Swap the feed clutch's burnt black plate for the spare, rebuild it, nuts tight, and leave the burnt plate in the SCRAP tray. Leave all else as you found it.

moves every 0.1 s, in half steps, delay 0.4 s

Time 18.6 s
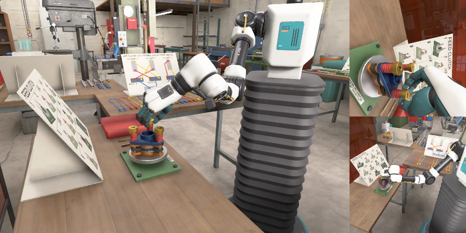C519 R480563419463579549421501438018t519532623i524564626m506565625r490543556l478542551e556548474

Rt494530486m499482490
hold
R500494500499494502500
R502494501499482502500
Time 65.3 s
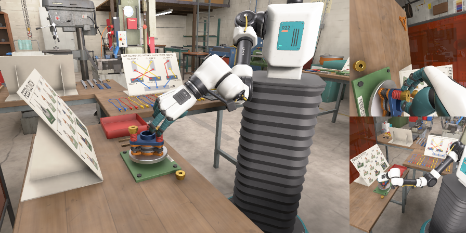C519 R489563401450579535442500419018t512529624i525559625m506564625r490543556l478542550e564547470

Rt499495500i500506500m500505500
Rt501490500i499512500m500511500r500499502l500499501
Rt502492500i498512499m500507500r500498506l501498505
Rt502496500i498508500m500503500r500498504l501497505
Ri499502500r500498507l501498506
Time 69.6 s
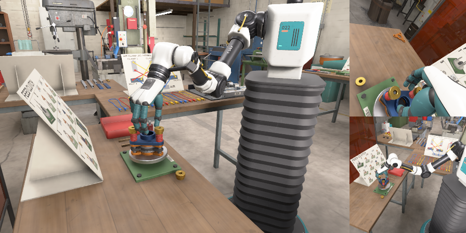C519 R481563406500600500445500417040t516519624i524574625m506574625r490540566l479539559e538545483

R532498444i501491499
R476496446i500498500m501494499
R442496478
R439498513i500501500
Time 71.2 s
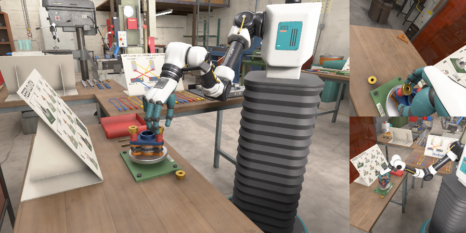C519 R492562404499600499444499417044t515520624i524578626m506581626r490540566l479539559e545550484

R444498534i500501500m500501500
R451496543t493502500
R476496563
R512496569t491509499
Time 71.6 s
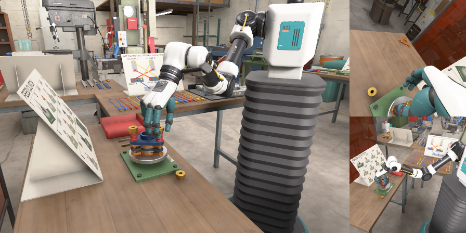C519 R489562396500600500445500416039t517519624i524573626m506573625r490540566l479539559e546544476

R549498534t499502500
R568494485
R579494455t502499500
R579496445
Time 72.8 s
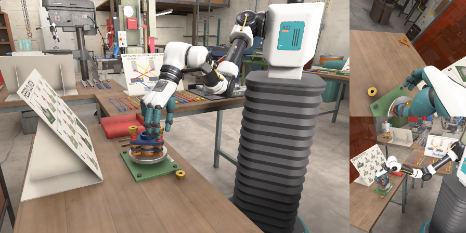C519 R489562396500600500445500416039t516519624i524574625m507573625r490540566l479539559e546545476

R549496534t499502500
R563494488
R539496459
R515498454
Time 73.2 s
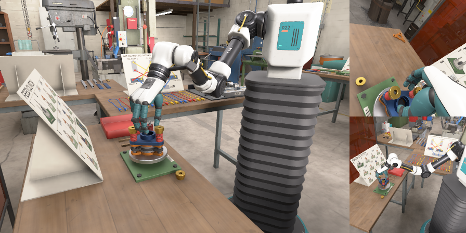C519 R482562406500600500445500417040t515519625i524574626m506574625r490540566l479539559e538545483

R497496475i501493499
R497496492i500498500
hold
Ri500501500
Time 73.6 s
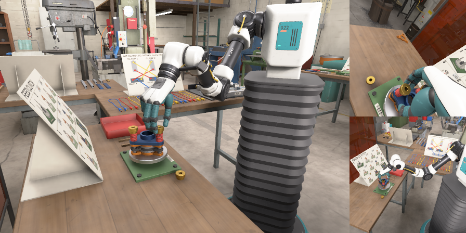C519 R489562405500600500445500417040t515520624i524576626m506574625r490540566l479539559e544549484

R504496495
R514494469
R519492450
R500492472
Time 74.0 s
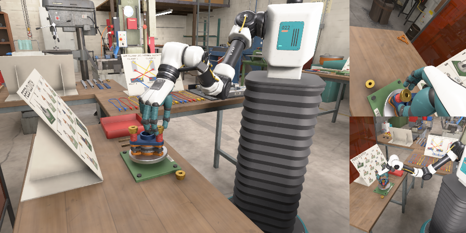C519 R488562402500600500445500416039t515520625i524573626m506574625r490540566l479539559e543547481

R470494510
R450496536
R448498546
R470498566t490505499
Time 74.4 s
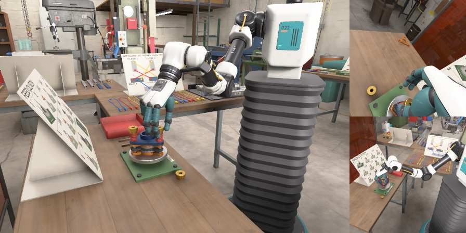C519 R490562396500600500445500416039t515520625i524574625m506574625r490540566l479539559e546545476

R508498569t491509499
R549498534t498502500
R570494486t500501500
R579494455t502499500
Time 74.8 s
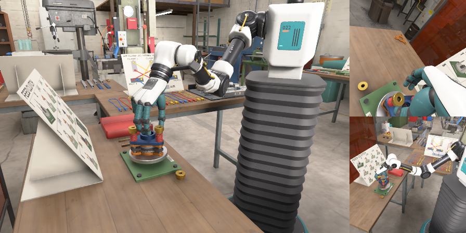C519 R482561402500600500445500417043t517516625i524574625m506574625r490540566l479539559e540544480

R576496448i501493500
R532498444i500491499m501495499
R475496448i500498500m500494499
R442496478m500499500
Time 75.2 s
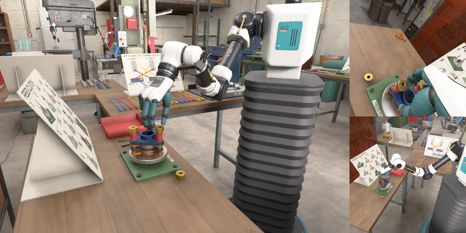C519 R489561407499600499444499417043t514520624i523583626m506574625r490540566l479539559e542550486

R439498513i500501500
R444496534
R451496543t494502500
R474496561t490507500
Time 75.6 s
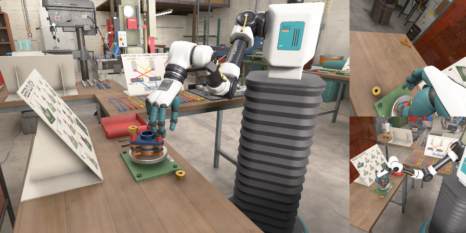C519 R492561396500600500445500416038t515520624i524573625m506574625r490540566l479539559e548546476

R513496567t494508499
R549496534t499502500
R569494488
R577496457
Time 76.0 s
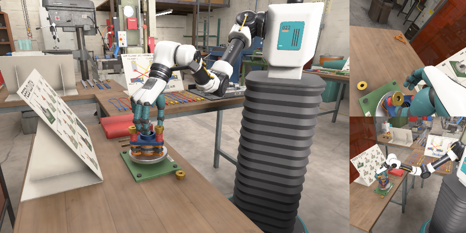C519 R482561402500600500445500417042t517517625i524573625m506574625r490540566l479539559e540544480

R578498447
R535498443i501491500
R478496446i500498500m501494499
R442496478
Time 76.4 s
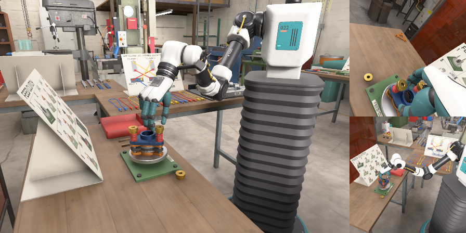C519 R489561407499600499444499417043t514520625i522583626m506574625r490540566l479539559e542550486

R437498514i500501500
R444496534m499500500
R451496543
R474496561t490507499
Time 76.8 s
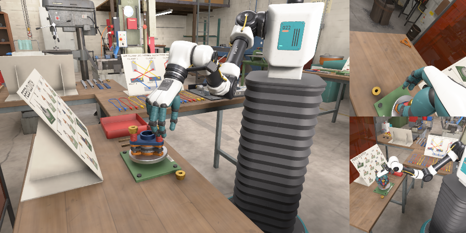C519 R492561396500600500445500416038t515520625i524573625m507574625r490540566l479539559e548546476

R513496567t494507499
R549496534t499502500
R570494486m501500500
R577496457t501499500
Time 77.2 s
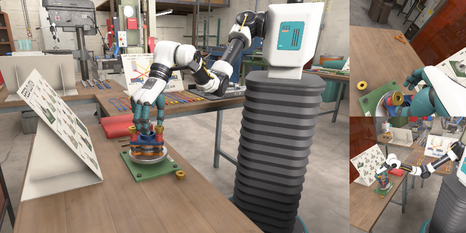C519 R481561403500600500445500417042t517517625i524574625m506573625r490540566l479539559e540544480

R577498446i501494499
R535498443i501490499
R478496446i500497500m500493499
R443496476i501500500m500499499
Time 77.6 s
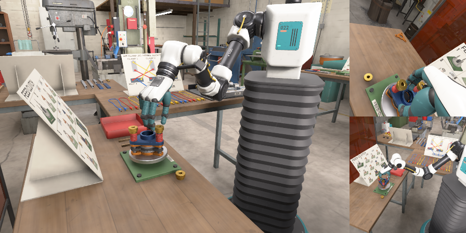C519 R489561407499600499444499417043t514521625i522583626m506574625r490540566l479539559e542550486

R439498513i500501500
R444496534i500501500m500501500
R453496538
R494496526t490508499
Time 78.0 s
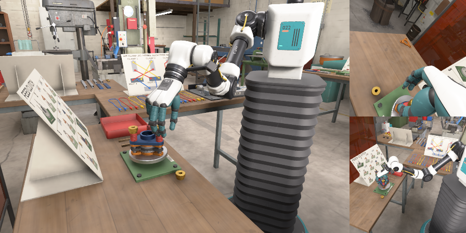C519 R492561396500600500445500416038t515520624i524572625m506573625r490540566l479539559e548546476

R543498510t496506499
R551498502t499502500
Rt501500500
hold
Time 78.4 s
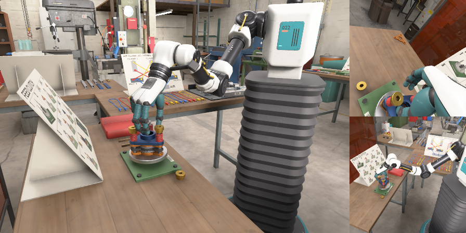C519 R482561402500600500445500417042t516517625i524574625m506574625r490540566l479539559e540544480

hold
hold
hold
Rt500504500i500495500m500495500
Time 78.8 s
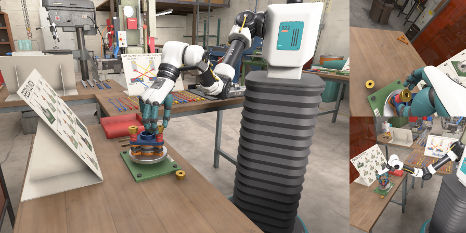C519 R489561402500600500445500416039t514520624i524574625m506574625r490540566l479539559e543547481

hold
Rt500504500i500495500m500495500
Rt500504500i500495500m500495500
Ri500495500m500495500
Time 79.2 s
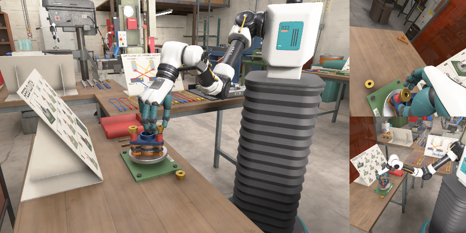C519 R488562402500600500445500416039t515520624i524574625m506574625r490540566l479539559e543547481

Rt500503500i500495500m500495500
Rt500504500i500495500m500495500
Ri500499500m500495500
Ri499498499m500498499
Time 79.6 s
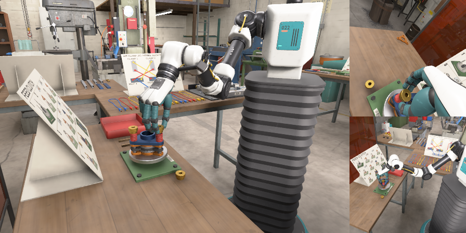C519 R488561402500600500445500416027t515525624i524567625m506567625r490540566l479539559e543547481

Rt501510497i499494498m500495497r500500498l500500498
Rt502518495i498490497m499492496r500500497
Rt502519494m499491496l501500497
Rt501519494i498489497m499490496r500500497
Rr500500497l501501498
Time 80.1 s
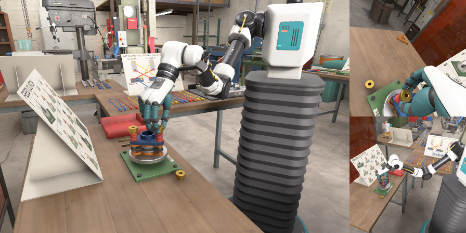C519 R488561402500600500445500416023t515526625i524564625m507564626r490540566l479539559e543547481

Rl500500498
Rr500500497l500500498
Rl500500498
R502494501
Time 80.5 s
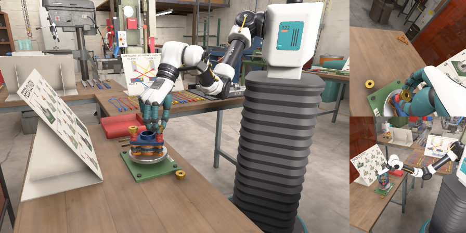C519 R488562402500600500445500416020t515529624i523563625m506563625r490540562l479539556e543547481

Rr500501498l500501498
R504492501500478500500
R504494501500442500500
R501494503500414500500r500501499l500501499
R501496503500404500500
R502494501500400500500
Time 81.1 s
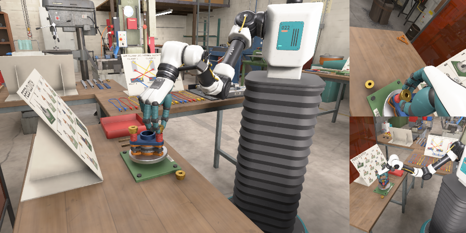C519 R488561402500600500445500416020t515528624i523563626m506563625r490540559l479540553e543547481

R502494501498400499500r500501499l500501499
R502494501498410499500
R501494503498424499500
R502494501500434500500r499501499
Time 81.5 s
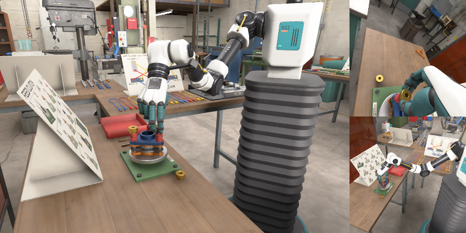C519 R488561402500600501493501400020t515529624i523563626m506563625r490541557l478541551e534542484

R504494501500446500500
R504492501500468500500
R504488501
R504486501
